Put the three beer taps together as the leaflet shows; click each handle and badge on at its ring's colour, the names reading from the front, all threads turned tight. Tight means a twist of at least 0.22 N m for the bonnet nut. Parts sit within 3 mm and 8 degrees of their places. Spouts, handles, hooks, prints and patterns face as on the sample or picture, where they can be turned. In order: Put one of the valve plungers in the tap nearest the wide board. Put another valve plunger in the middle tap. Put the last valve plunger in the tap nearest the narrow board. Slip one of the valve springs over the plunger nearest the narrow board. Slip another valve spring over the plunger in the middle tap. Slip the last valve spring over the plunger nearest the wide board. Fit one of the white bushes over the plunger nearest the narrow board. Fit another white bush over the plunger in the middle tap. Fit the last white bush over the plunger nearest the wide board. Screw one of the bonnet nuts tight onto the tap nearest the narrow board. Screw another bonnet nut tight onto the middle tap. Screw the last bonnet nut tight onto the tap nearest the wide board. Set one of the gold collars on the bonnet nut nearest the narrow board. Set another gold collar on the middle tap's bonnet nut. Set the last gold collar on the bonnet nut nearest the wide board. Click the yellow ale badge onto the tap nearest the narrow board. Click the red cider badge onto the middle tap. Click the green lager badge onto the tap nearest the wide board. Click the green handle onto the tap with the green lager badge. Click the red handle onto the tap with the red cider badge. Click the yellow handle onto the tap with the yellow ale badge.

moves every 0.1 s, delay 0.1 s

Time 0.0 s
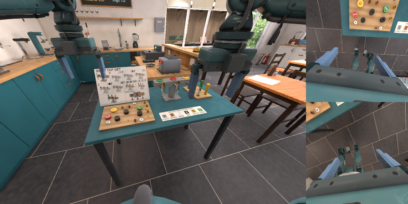C535 R542537318499600500600501506110e606495279 L436532346500600500600500508110e404491279 E496534

hold
R500498500 L500498500
R500491500e500491500 L500491500e500491500
R500483500e500482500 L500483500e500482500
R500476500e500477500 L500476500e500477500
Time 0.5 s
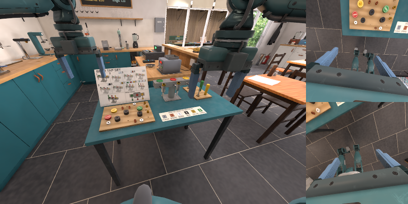C535 R542536318499600500600501506110e605495279 L436531346500600501600500508110e405491279 E496535

R500473500e499477500 L500473500e502477500
R500476500e499478500 L500476500e501478500
R500479500e500479500 L500479500e500479500
R500479500e500479500 L500479500e500479500
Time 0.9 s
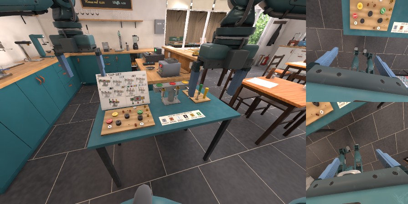C535 R542535318499600500600501506110e605495279 L436530346500600501600500508110e405491279 E496534

R500479500e500479500 L500479500e500480500
R500481500e500480500 L500482500e499480500
R500488500e502483501 L500488500e497482500
Re501491500
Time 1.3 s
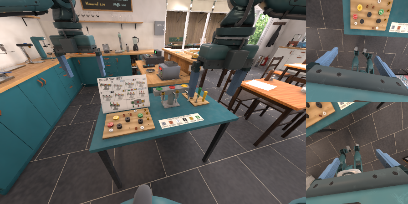C535 R542536318499600500600501506110e605495279 L436531346500600501600500508110e405491279 E496534

hold
R500500500
L500498500
hold
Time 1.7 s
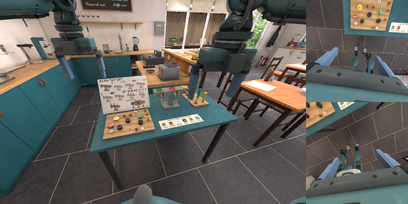C535 R542537318499600500600501506110e606495279 L436532346500600500600500508110e404491279 E496534

hold
B502498501
B505495502
B508491503
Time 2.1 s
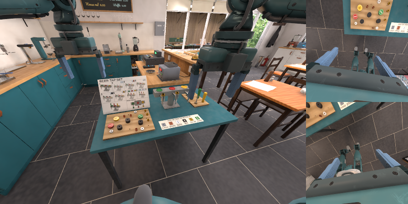C535 R542536318500600500600500506110e606495279 L436531346500600501600500508110e405491280 E496534

B511488504
B514485506
B517483507
B520480508
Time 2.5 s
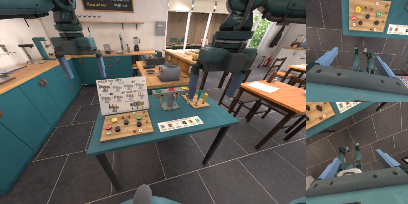C535 R542536318500600500600500506110e606495279 L436531346500600501600500508110e405491279 E496534

B523477509
B525474510
B527472511
B530470512
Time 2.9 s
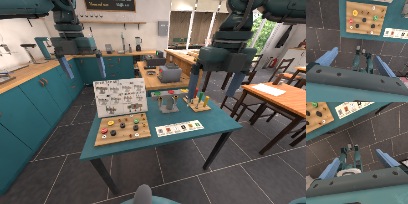C535 R542536318499600500600501506110e604495277 L436532346500600501600500508110e403491278 E496534

B532468513
B533466513
B535464514
B536463514
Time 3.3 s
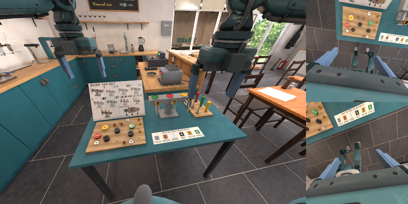C535 R542536318499600500600501506110e606495279 L436532346500600501600500508110e404491279 E496534

B537462515
B537462515
B538462515
B539461515
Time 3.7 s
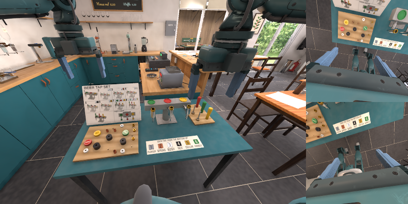C535 R542536318499600500600501506110e606495279 L436531346500600501600500508110e404491279 E496534

B539461516
B538461516
B538461515
B537462514
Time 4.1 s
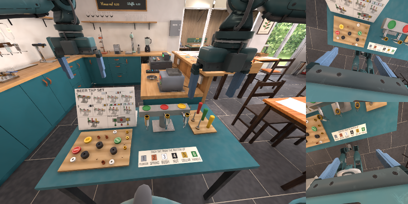C535 R542536318499600500600501506110e604495276 L436532346500600501600500508110e403491278 E496534

B536463514
B535464514
B534465514
B532467513
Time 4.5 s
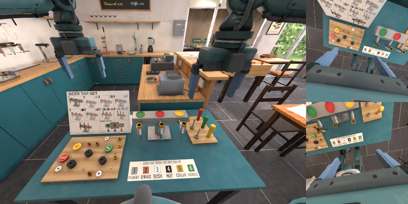C535 R542536318499600500600501506110e604495276 L436532346500600501600500508110e403491278 E496534

B531469512
B528472511
B526474511
B523476510
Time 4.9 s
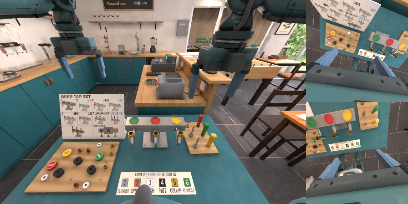C535 R542536318499600500600501506110e605495279 L436532346500600500600500508110e404491279 E496534

B521479508
B518482507
B515484506
B512487505
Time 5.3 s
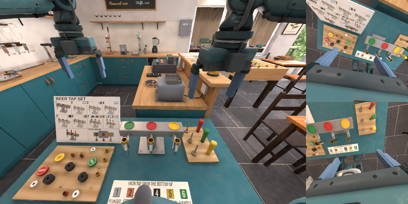C535 R542537318499600500600501506110e605495279 L436532346500600500600500508110e404491279 E496534

B509490504
B506494502
hold
hold
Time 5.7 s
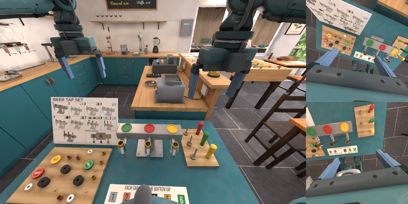C535 R542537318499600500600501506110e605495279 L436532346500600500600500508110e404491279 E496534

hold
hold
hold
hold
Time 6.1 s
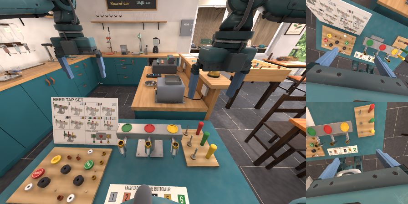C535 R542536318499600500600501506110e605495279 L436532346500600500600500508110e404491279 E496534

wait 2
E511504
E534512
E556520
E562522
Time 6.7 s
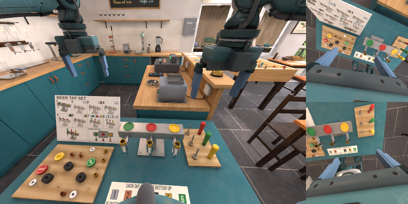C536 R548536315499600500600501499110e609495271 L445531350500600500600500500110e408491286 E500536

E546517
hold
hold
hold
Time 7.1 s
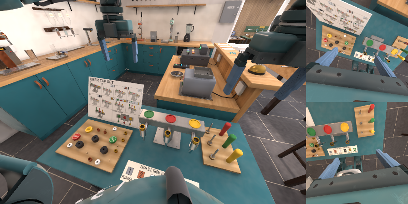C540 R563535305499600500598501480110e615493251 L469530359500600500598500482110e421489303 E511540

hold
hold
hold
R511506503500500500460 L492507493500501500460
R523513507500500500460 L482516486500502500460
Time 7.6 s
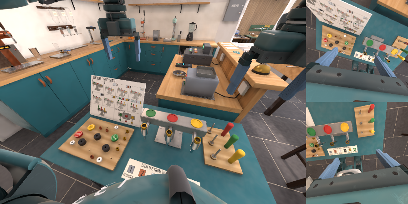C540 R565535305500600500598501480110e616494250 L468531358500600500598500480109e419490303 E511540

R535519510500500500460 L472523480500503500460
R543523512 L466528475500505500460
R547526512e515520489 L464531472499506500460
R547526512 L464531472499507500460
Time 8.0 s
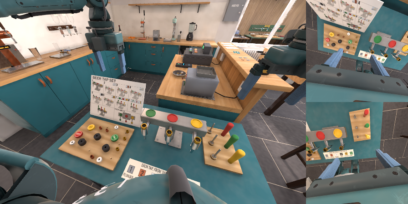C540 R583545309499600500598501480103e622503246 L455542349500600501597500474073e401495297 E511540

R547525513500500499460 L464531472499507500460e457531481
R546525513500500500460 L465530474500506500464e461533480
R539521512500499500460 L470526478499504500500e469527480
R529516508500500499460 L478518483499503500500
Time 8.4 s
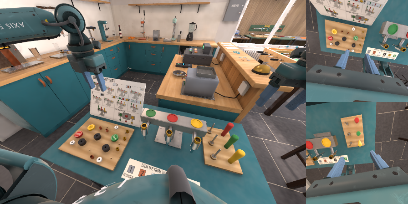C540 R602555314499600500598501480067e626510244 L440555338501600500594500466037e385508288 E511540

R515508504500500499460 L488510491
R505503502
hold
hold
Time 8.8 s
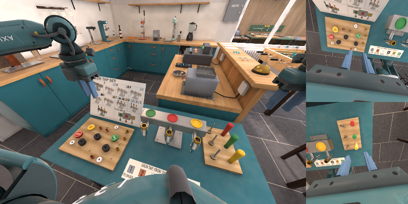C540 R606558316500600499598500480031e627511244 L437558336500600500593500464028e382511285 E511540

L500500499
hold
hold
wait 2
R499492501
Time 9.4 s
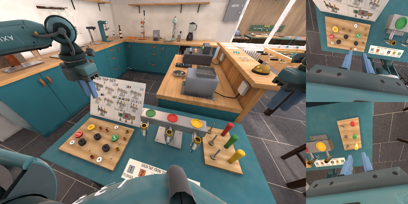C540 R606558316500600500598500480027e627511244 L437558335500600500594500465028e382511285 E511540

R498488503
R495496511
R491509519
R487523528 L500500501
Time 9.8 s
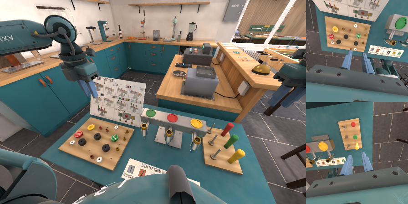C540 R604555319500600500598500480027e625510248 L437558335500600500594500465028e382511286 E511540

R484533533
R484539534e486505533
R485540533e485507532
R486543530e485512532
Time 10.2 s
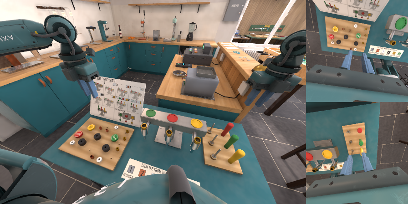C540 R599567330500600499598500480027e621511259 L437558335500600500594500465028e382511285 E511540

R487547526e487516527
R490549522e488518524
R492551518
R494552513
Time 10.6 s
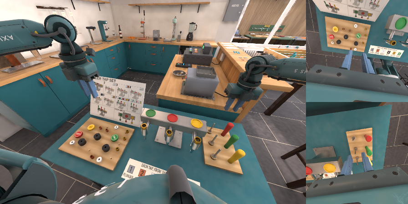C540 R593590343500600499598500480027e613519274 L437557335500600500594500465028e382511285 E511540

R496552508
R498544504
R500532502
R500517501
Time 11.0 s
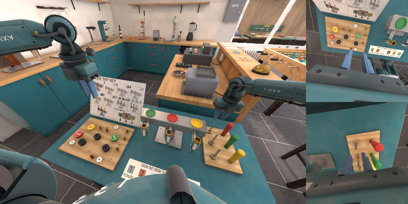C540 R591610346500600499598499480027e611529279 L437557335500600500594500465028e382511285 E511540

R500506500
hold
hold
hold
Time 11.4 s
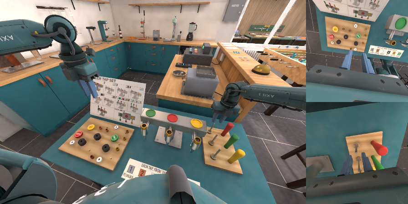C540 R591613346500600500598500481027e611530279 L437557335500600500594500465028e382511285 E511540

hold
R501500500
hold
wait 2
R499508501
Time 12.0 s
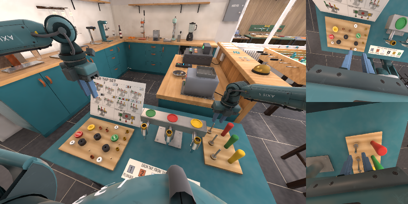C540 R592613346500600500598500481027e611530279 L437557335500600500594500465028e382511285 E511540

R498516502500501501500
R498521502
R498521501
R499518500
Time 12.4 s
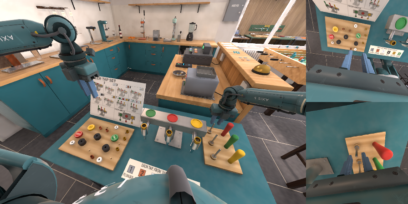C540 R591620347500600500598500480027e610533280 L437557335500600500594500465028e382511285 E511540

R500513500e496504504
R500507500
R500502500
hold
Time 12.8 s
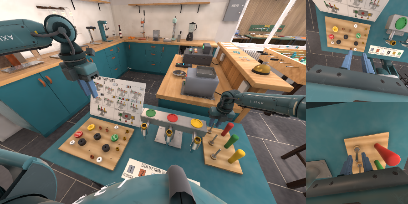C540 R591624347500600500598500480027e608535281 L437557335500600500594500465028e382511285 E511540

R500500500500500500472
hold
R500500500
hold
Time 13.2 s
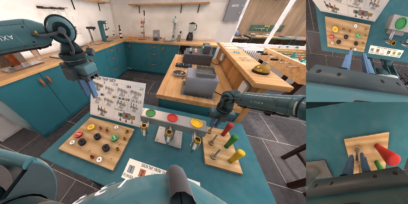C540 R591624347500600500598500480010e608535281 L437557335500600500594500465028e382511285 E511540

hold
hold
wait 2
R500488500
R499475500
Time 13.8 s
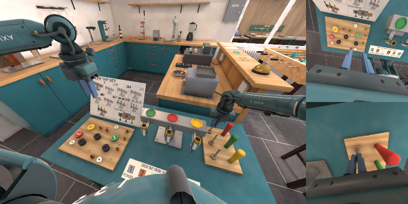C540 R591624346500600500598500480006e609534281 L437557335500600500594500465028e382511285 E511540

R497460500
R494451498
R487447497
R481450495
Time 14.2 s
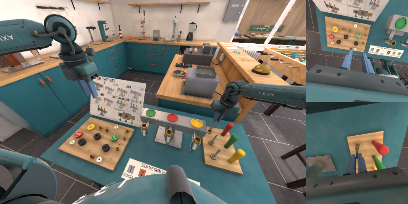C540 R589606346500600500598501480008e611525278 L437557335500600500594500465028e382511285 E511540

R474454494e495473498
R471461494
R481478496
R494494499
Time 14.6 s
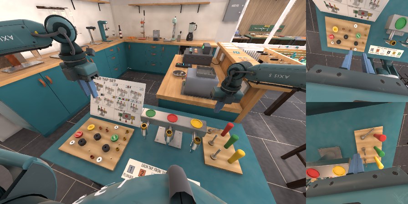C540 R578588344500600500598501480000e609516277 L437558335500600500594500465028e382511286 E511540

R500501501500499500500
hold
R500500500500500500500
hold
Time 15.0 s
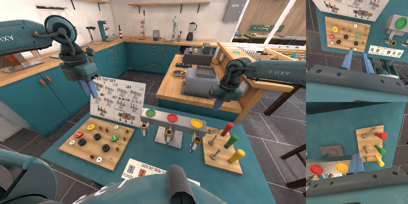C540 R578588344500600500598500480000e609516277 L437558335500600500594500465028e382511285 E511540

R501501500500501500518
R507507502502507498500
R514515505504516496500
R519519506505525494500
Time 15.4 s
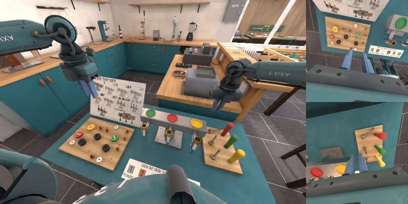C540 R581591345503600503595498469018e609517277 L437558335500600500594500465028e382511285 E511540

R520520506505530492500
R518520505505531491500
R517520504504532490500e495509507
R517520503503533490500
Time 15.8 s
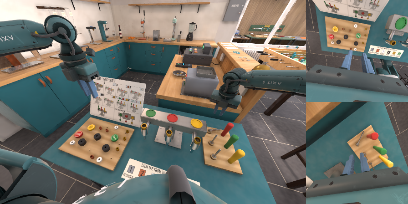C540 R589599347517598505571491430018e608519279 L437558335500600500594500465028e382511285 E511540

R515522502502532490500e488515515
R515526501500532489500e486522516
R515530501499530490500
R513539502499520494500
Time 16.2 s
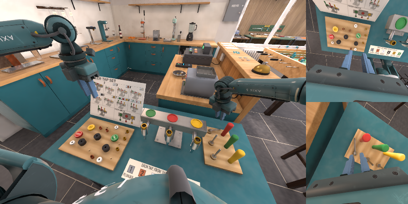C540 R595610348532595493529484406018e602528286 L437557335500600500594500465028e382511285 E511540

R511544502
R507541501500501499500
R503532501
R500518501
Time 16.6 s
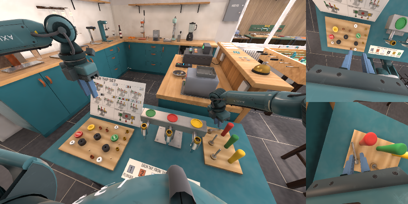C540 R598627348534594491523482404018e598539290 L437557335500600500594500465028e382511285 E511540

R500506500
hold
hold
R500508501
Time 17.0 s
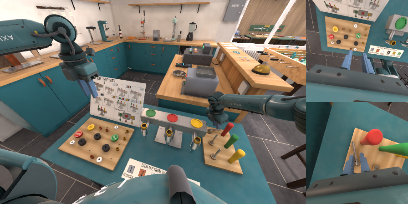C540 R598629348534594491523483404018e597540290 L437557335500600500594500465028e382511286 E511540

R500516501500499500500
R500519500
R500517500
R500515500
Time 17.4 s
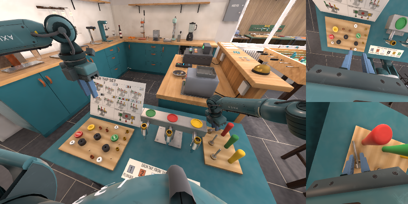C540 R599636348534594491524482404018e595545291 L437557335500600500594500465028e382511285 E511540

R500512500
R500506500
R500502500
hold
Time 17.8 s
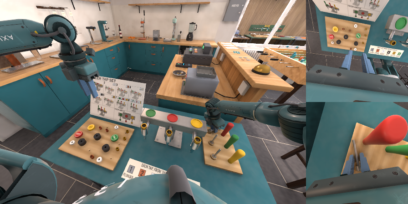C540 R599639348534594491524482404018e594547291 L437557335500600500594500465028e382511285 E511540

R500500500501500500482
hold
hold
hold
hold
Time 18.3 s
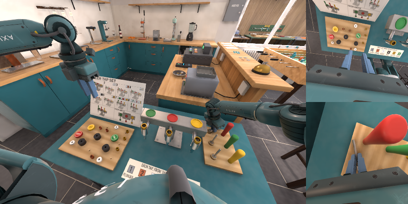C540 R599639348534594492524483404006e595547291 L437557335500600500594500465028e382511285 E511540

hold
R500491500
R500481500
R499467500
R498457499
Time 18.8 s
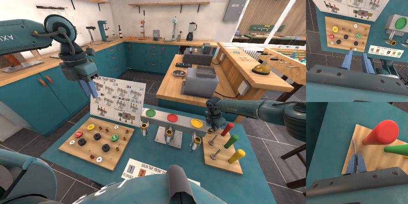C540 R599634348534594492524483404006e597542290 L437557335500600500594500465028e382511285 E511540

R494449499
R490449498499499500500
R483450497499498500500e501466496
R476453496500495499500e498468497 L501500501499500500500
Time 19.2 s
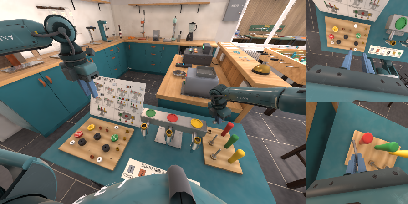C540 R595612348534594492525483405006e600528287 L437557335500600500594500465028e382511285 E511540

R470457496502488496500 L509499503496498498500
R466461497503481494500 L518498506492497496500
R463465497504476493500 L522497507489496494500
R459468497506472492500 L521497507487496493500
